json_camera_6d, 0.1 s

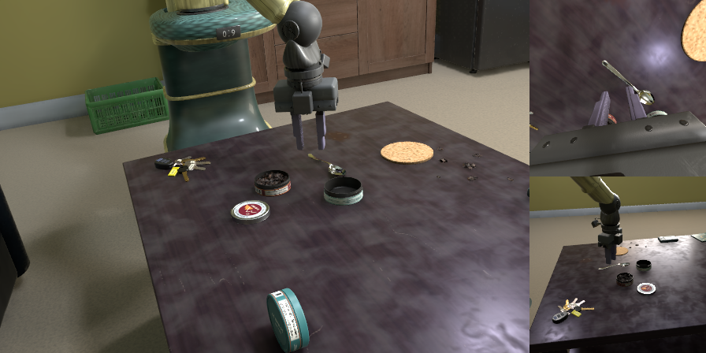R 88 -65 949, 13 86 49, 96 1 -27, 30. Camera 419, -11 -89 -44
{"arm": {"position": [0.088, -0.065, 0.949], "rotation": [0.238, -0.505, 0.830, 0.962, 0.007, -0.272], "gripper": 0.030}}

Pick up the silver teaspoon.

{"arm": {"position": [0.096, -0.068, 0.953], "rotation": [-0.016, -0.469, 0.883, 0.993, -0.111, -0.041], "gripper": 0.030}}
